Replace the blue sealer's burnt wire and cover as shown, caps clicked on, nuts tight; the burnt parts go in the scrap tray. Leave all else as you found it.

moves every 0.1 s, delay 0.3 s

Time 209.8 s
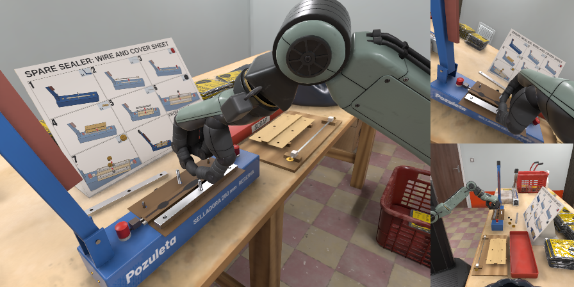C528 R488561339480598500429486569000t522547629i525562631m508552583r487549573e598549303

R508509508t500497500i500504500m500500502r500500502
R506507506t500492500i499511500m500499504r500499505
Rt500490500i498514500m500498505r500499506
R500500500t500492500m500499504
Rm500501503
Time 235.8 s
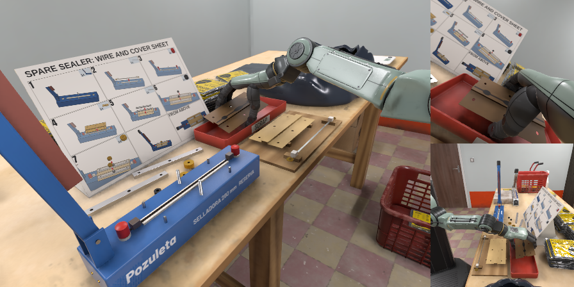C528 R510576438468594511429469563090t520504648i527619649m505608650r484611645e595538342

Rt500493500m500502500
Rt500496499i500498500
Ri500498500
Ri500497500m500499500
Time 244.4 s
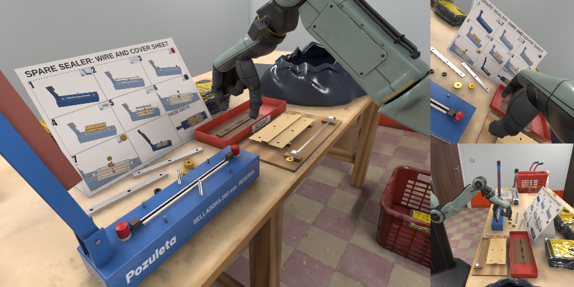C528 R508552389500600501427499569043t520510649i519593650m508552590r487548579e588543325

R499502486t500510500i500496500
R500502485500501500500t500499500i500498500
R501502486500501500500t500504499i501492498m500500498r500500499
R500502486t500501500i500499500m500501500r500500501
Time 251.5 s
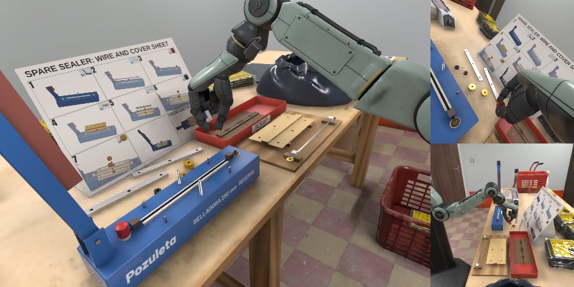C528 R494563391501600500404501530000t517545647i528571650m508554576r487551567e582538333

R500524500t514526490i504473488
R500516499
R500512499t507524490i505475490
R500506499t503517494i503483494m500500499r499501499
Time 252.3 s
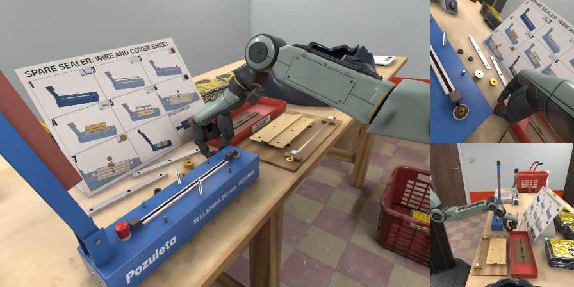C528 R494581391500600500404500529000t522544648i523572650m508554575r486552567e586540330

Rt501501500i501500500
Rt501500500i501501500
hold
Rt500500499i500501500
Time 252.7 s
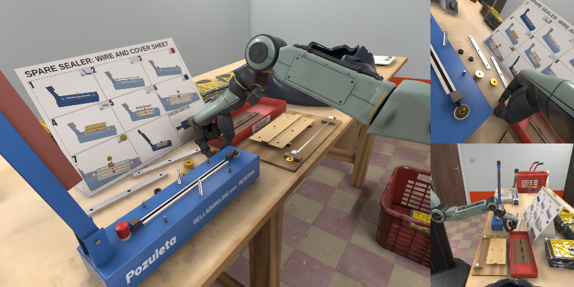C528 R494582391500600500404500529002t522542648i521572650m508554575r486552566e586541330

Rt500499500i500501500
Rt500495500i499505500m500500501r500500501
Rt498491500i498509500m500499506r500498506
Rt498490500i498510500m500498510r500499507
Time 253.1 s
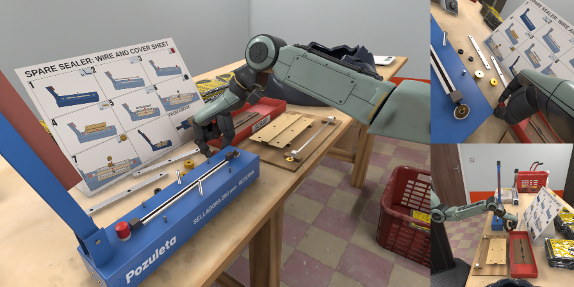C528 R494582391500600500404500529004t522541648i522574650m508554575r486552566e586541330

Rt497492500i498508500m500499510r501497508
Rt498496500m500500505r501498507
Rt499501500i500499500m500500505r501498506
Rt500503500
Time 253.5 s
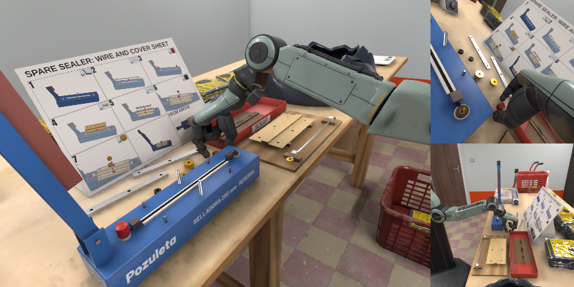C528 R494582391500600500404500529017t521532648i520582649m508552583r486551572e586541330

hold
Ri500497500
R500494500
R500483500i500497500
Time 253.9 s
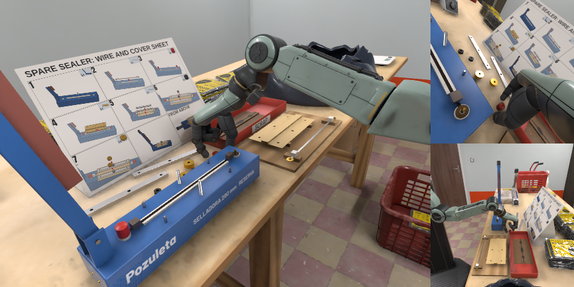C528 R494582391500600500404500529017t519531648i520583649m508552589r487548579e586541330

R500470500t500506499i500495499
R500460500t501517496i502485496m500500497r500500497
R498457497t500499501i500500501m500500501r499500500
R496460491500501500500t500503500i500497500m499500500r500500499
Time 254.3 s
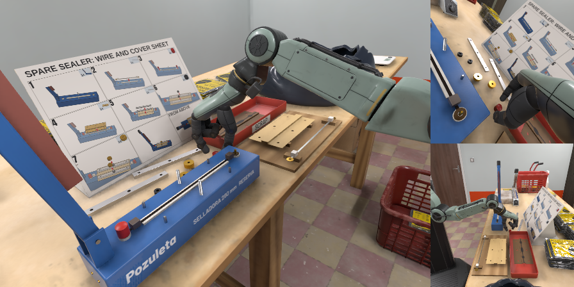C528 R494577391500600500404500529015t520533648i520581650m508552589r487548579e585540330

R492470481500503500500t500490502i499508502m499500502r500500502
R487480469500505499500t500494501
R482489459500505499500
R480495453499506500500
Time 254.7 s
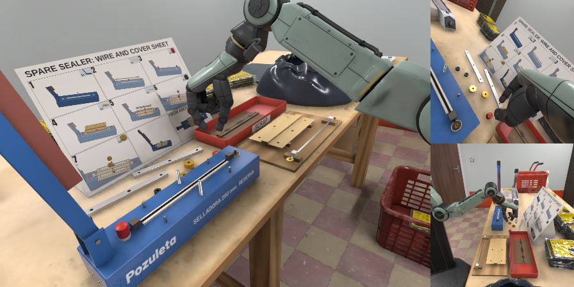C528 R493559389499600501405499530006t520539648i521575649m508552589r487548578e582538332

R479499450499507500500
R479501449500507500500
R478500449500507500500
R478500449500506500500
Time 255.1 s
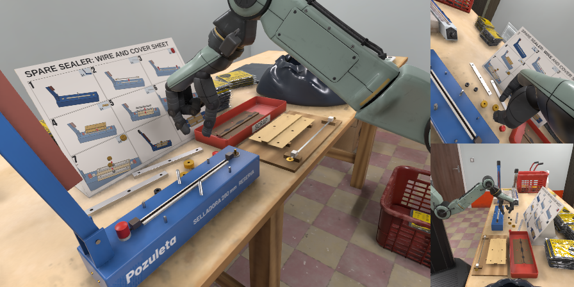C528 R484555370500600500408500539014t519533649i521579650m508552589r487548580e579539325

R478500449500506500500
R479500450500507500500
R479499451500507500500
R480500453500506500500
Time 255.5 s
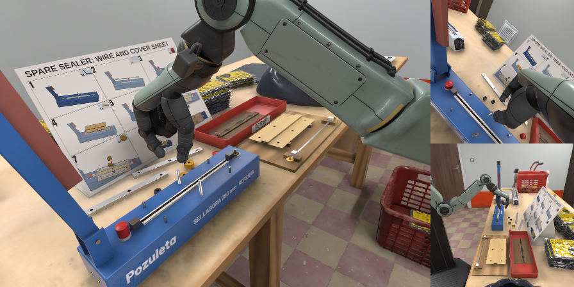C528 R474555348500600500412500548014t520533649i521579650m508552589r487548580e575540314

R484501460499505500500
R489503472499504500500
R494504485
R498502495500500501500
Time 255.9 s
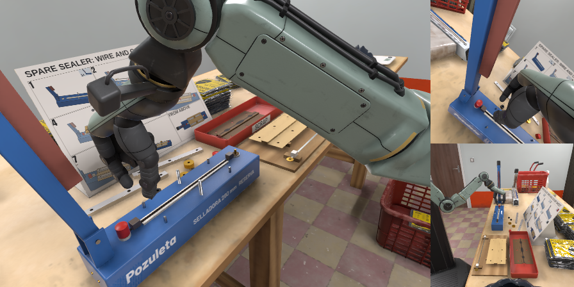C528 R465555327500600500418500557014t520533649i521579650m508552589r487548580e569538305

hold
R500500500
hold
hold
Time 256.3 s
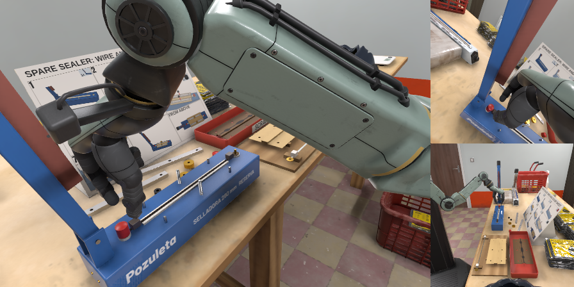C528 R462556321500600500420500559014t520533649i521579650m508552589r487548580e567537301

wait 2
R498506496
R496512493
R496514494
R498513497500500500500
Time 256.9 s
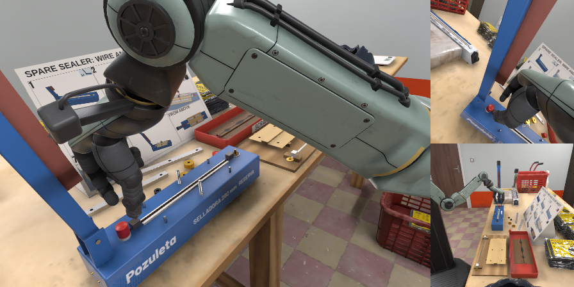C528 R462557321499600500419500559014t520533649i521579650m508552589r487548580e567537301

R500513498
R500511499
R500507500
hold
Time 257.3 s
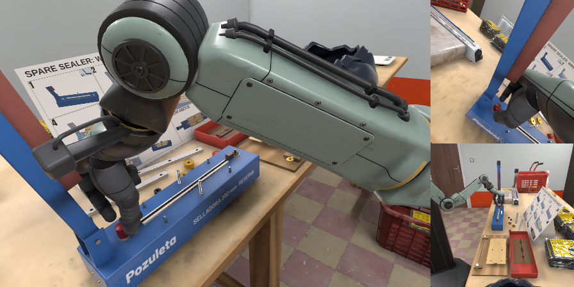C528 R461563319500600500419500559014t520533649i521579650m508552589r487548580e567537300

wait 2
Rt500506500i500498501
Rt500507500i500497501
Rt500507500i500495500
Rt500506500i501493500
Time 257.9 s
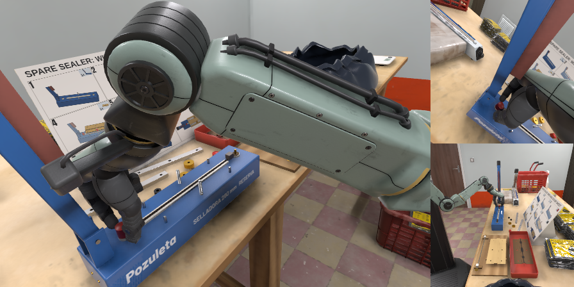C528 R461565318500600500419500559014t520533649i521579650m508552589r487548580e568538300

Rt500505500i501493500
Rt500500499i501494500
Rt501512496i501489496m500500499r500500499
Rt502523491i503479491m501500496r500500496
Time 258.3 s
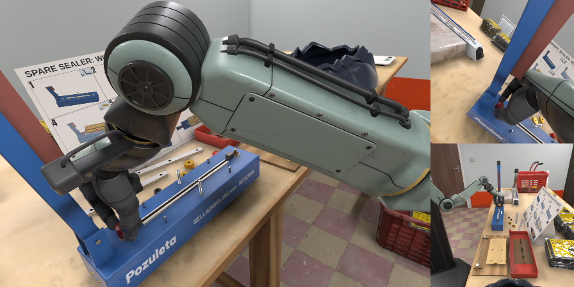C528 R461565318500600500419500559005t520540649i521575651m507552589r487548580e568538300

Rt503528490i504475489
Rt503522492i504480492m500500496r500500496
Rm500500496r500500497
Rt503522492m500500496r500500497
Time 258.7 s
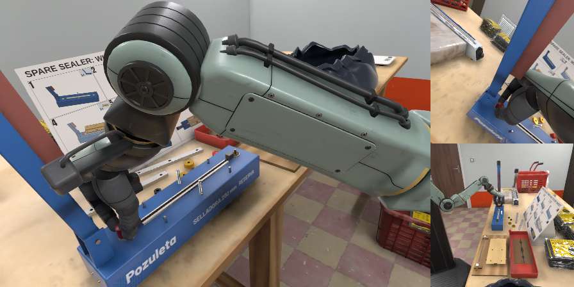C528 R461565318500600500419500559002t519541649i521572650m508552588r487549578e568538300

Rt503523492i503478492m500500496r500500497
Ri503478491m500500496r500501497
Rt503524492m500500496r500501497
Rt504524491i503477490m500500497r500501497
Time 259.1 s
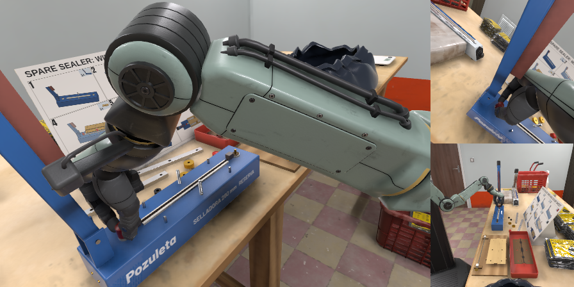C528 R461565318500600500419500559001t519542648i523572650m508552583r487549574e569538300

Rt504527489i503474489m500501497
R499496500t504529488i503472488r500501498
R499492499m500501499r500502499
R499489499t504529488i500472487
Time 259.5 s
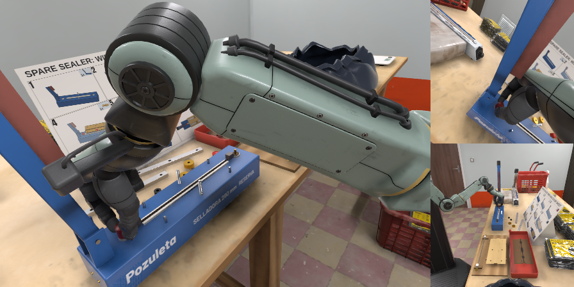C528 R461565319500600500419500559001t519542648i523572650m508552578r487550570e569538300

R500492500
R500493500
R500493500
R501496500t507529488r500500499
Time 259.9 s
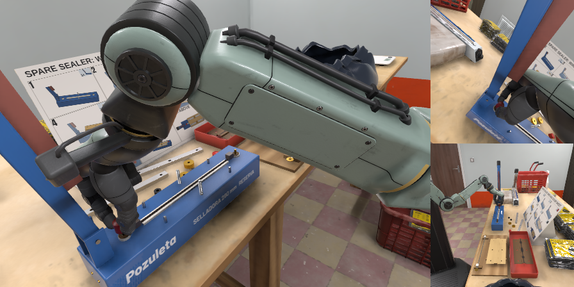C528 R461563318499600500419500559001t518543648i524572650m508554576r487552568e568537300

R501499500
hold
hold
hold
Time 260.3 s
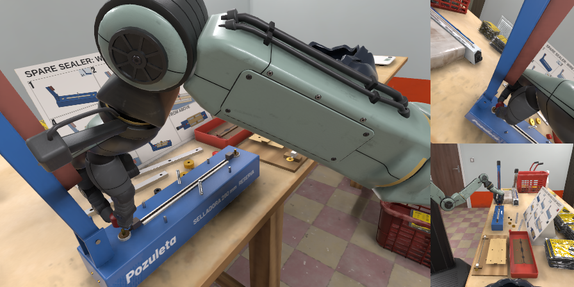C528 R461560318500600500419500559001t519543648i524572650m508554576r487552568e567537300

hold
Rt507529488
hold
hold
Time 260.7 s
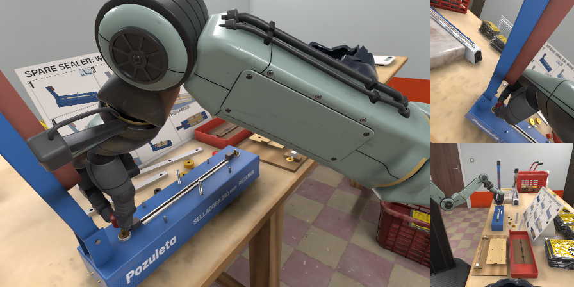C528 R461560318500600500419500559001t520543648i524572650m508554576r487552567e567537300

R499492501500499500500
R498485503500497500500
R496487509500493500500
R493493515500488500500
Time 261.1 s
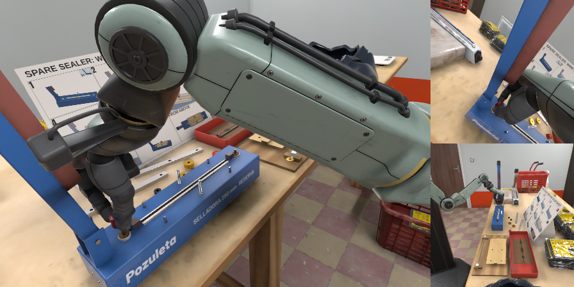C528 R461560318500600500419500559001t522542648i524572650m508554576r487552567e567537300

R491497519500485500500
R490499522500484500500
R489499522500483500500
R489499521499483500500
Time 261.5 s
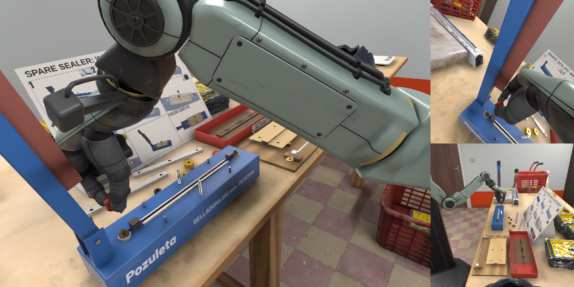C528 R458555323500600500412500547001t523542648i524572650m508554576r487552567e564535303

R489500521499483500500
R490500522500483501500
R490500522500483501500
R490503520500484501500
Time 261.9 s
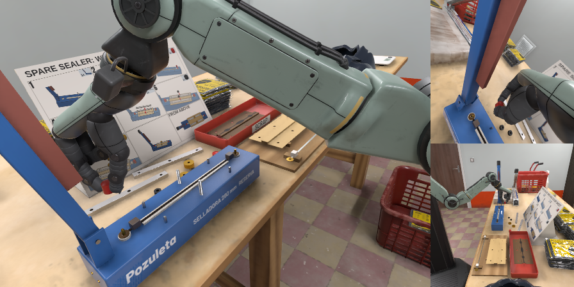C528 R454555333501600500403501523001t523542648i524572650m508554576r487552567e561532311

R492509516500487501500
R494517512500491500500
R497525508499494500500
R498531504
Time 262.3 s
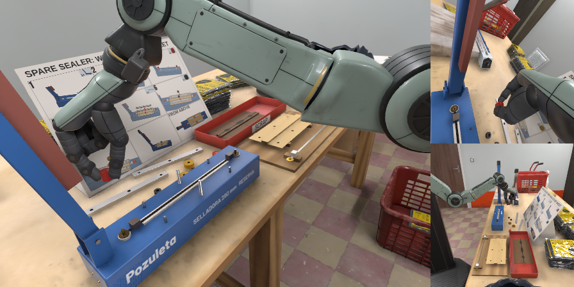C528 R449556342500600500400500498001t523542648i524572650m508554576r487552567e556527319

R500535502500499501500
R500535500
R501529499
R501521499
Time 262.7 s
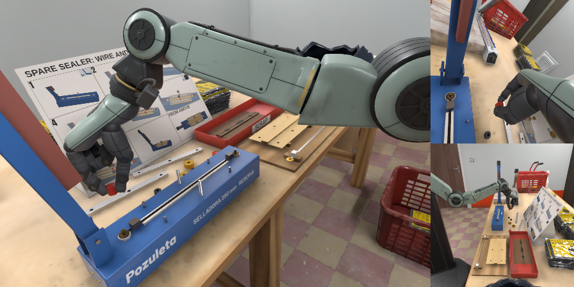C528 R448568345501600499401501490001t523542648i524572650m508554576r487552567e556525323

R500514500
R500510500
R500505500
hold
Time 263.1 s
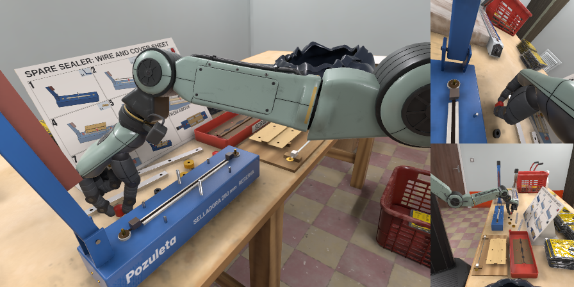C528 R448580345501600500401500490001t523542648i524572650m508554576r487552567e557527322

hold
Rt501515495i501485495
Rt500499500i500499500
Ri500501500
R500501500
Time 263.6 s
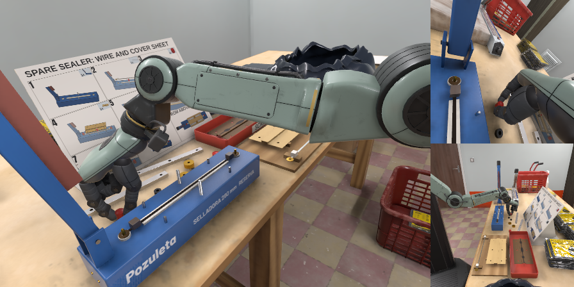C528 R448581345500600500401500490001t523542648i524572650m508554576r487552567e557527322

Rt500501500i500501500
Rt500500499i500502500
Rt500496499i500506500m500500501r500500501
Rt499492500i498509500m500499506r500498506
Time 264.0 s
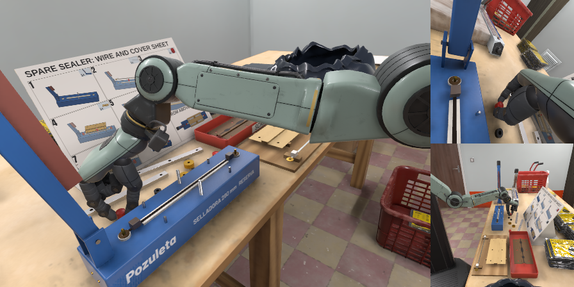C528 R448581345500600500401500490005t523539649i524573650m508554576r487552567e557527322

Rt497493500i497510500m500500507r500497508
Rt498497500i497508500m500500507r500497508
Rt498500500i496505500m500500507r500499506
Ri499499500m500499507r500500505
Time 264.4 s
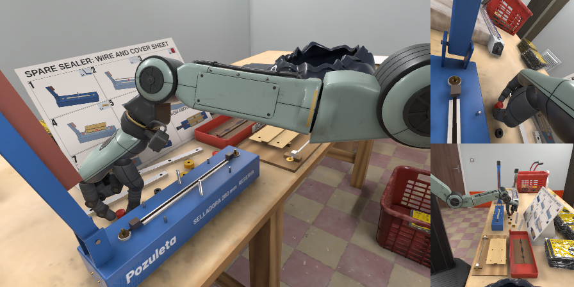C528 R448582345500600500401500490010t522536648i523577650m508553578r487551569e557527322

Rt500508499i500494499m500500503r500500502
Rt501519495i503483496m500500498r500501498
Rt502528491i504474492m500500496r500500496
R500494500t502524491i504478492m500500496
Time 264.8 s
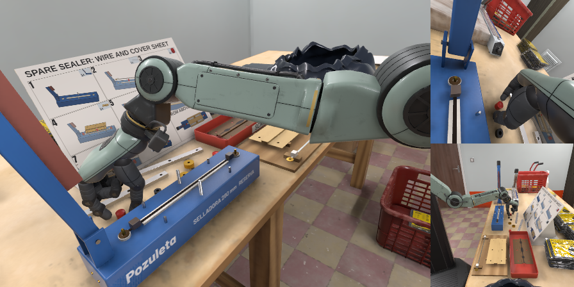C528 R448582345500600500401500490017t520532648i520584650m508552588r487548578e557527322

R500484500i503479493m500500496r500500497
R500472500t502520493i503481493m500500496r500500497
R500463500t502517494i503483494m500500496r500500497
R502460501500501500500t501510497i501489497m500500496r500501497
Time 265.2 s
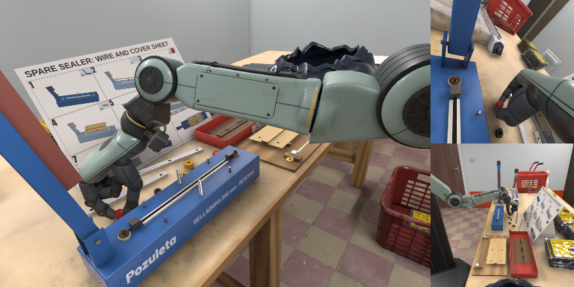C528 R448581345500600500401500490000t520544646i521574648m508552585r487549576e557527322

R505462502499502500500t501507498i501493498m500500496r500501497
R511468505498504500500t501503499i501496499m500500497r500501497
R518476508497508500500t500501500i500499500m500501497r500501497
R526486511496511500500t500499500i500501500
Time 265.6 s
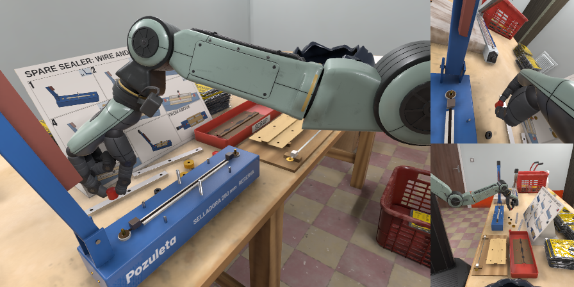C528 R448566345499600500400499490001t520544647i521574648m508553580r487549572e557526322

R532494514496514501500t500498501i500501501m500501501r500501500
R536499516495516501500t500499501m500500503r500500502
R537501516494516501500t500502500i500498500m500499504
R538501517494517501500t500499500r500499502
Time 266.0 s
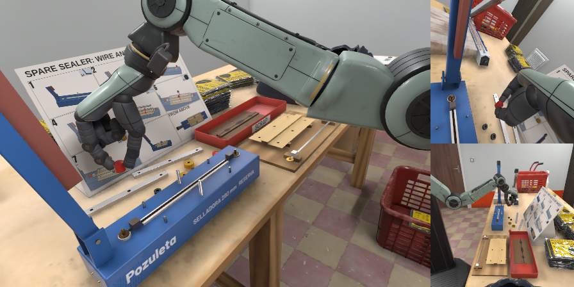C528 R455555348498600496400498502004t520542647i521576649m508553576r487550568e561529323

R538502516495517500500t500501500i500499500m500500502r500499502
R537501516495516500500m500500502r500499503
R537501516495516501500t500501500i500501500m500500503
R538501516495516501500m499500504r500500503
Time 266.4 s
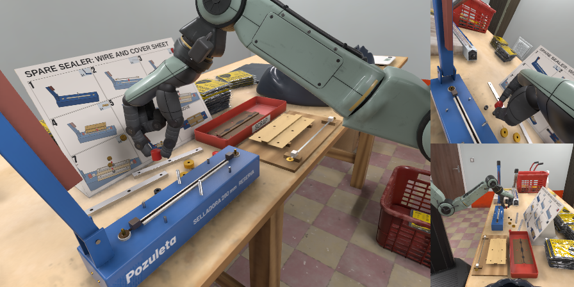C528 R471555354493599489404496527004t520541648i521576649m509553579r487550570e574538322

R538502516494517501500r500500503
R536502516494516501500t500495500m500500503
R534502515495515500500r500499502
R527504511497512500500m500500502
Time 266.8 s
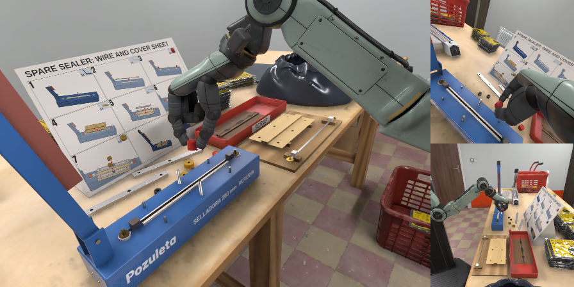C528 R488555361487598484413497550005t520541648i521577649m508553583r487549573e586544319

R516509507498507500500t499497501i499501501m500499504r500499504
R507510503m500500503
R502506501m500500503
hold
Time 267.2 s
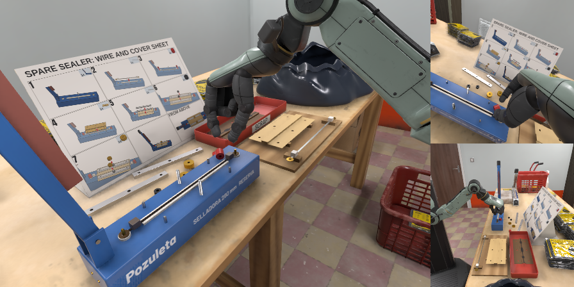C528 R502555366481596481426499568009t520537648i521577649m508552586r487549576e596547316

hold
hold
hold
hold
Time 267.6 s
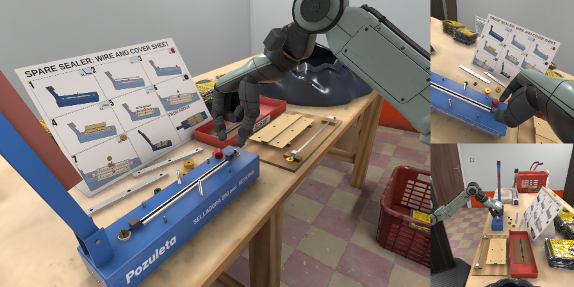C528 R503558367481596480428500569012t519535649i520578650m508552589r487548580e598548315

hold
R498506498500501500500
R496512496
R497514496
R499512498
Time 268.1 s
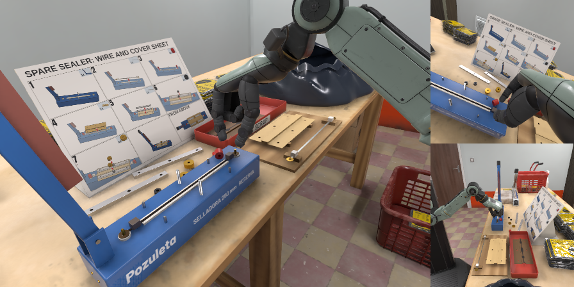C528 R503558367481596480428500569012t519535649i520578650m508552590r487548580e598548315

R500511499
R500514499
R500514498
hold
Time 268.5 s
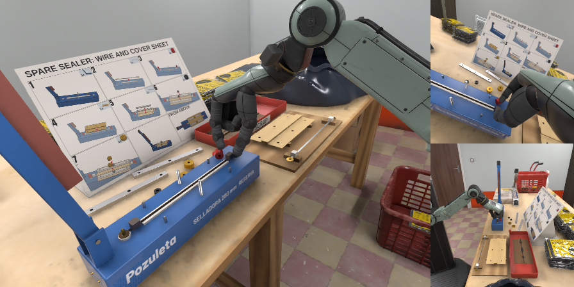C528 R502563366480596481429499570011t519535649i521577650m508552590r487548580e599548313

Ri499504501
hold
R501512497i499505501
R501505498i499506502
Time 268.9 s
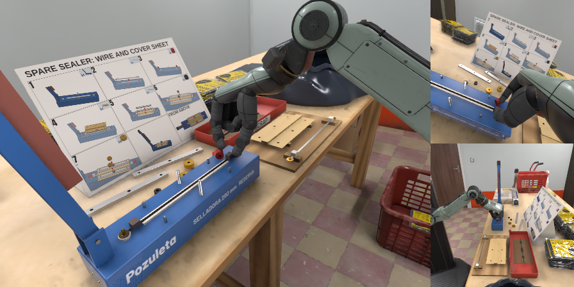C528 R502563367478596482429497570010t519535649i521575649m508552590r487548580e600548313

R501497499
R502490502
R504485504
R504488503i500498499
hold
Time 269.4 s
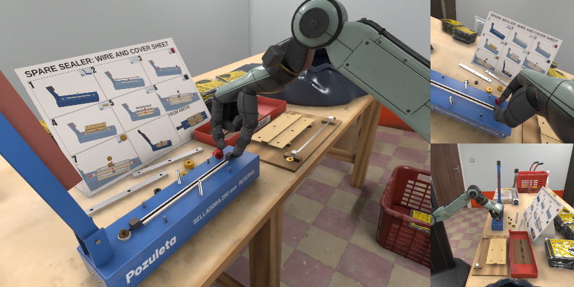C528 R502562366480596481429499570012t519535649i520579651m508552590r487548580e599549313

Ri500498499
hold
hold
hold
